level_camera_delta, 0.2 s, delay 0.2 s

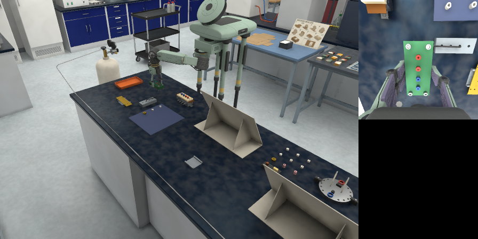R -182 913 1850, 1 100 0, -77 1 -64, 56. Base. Camera 1027, 0 56 83, 100 0 0

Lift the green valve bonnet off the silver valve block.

R429546531500500501490 B500500500
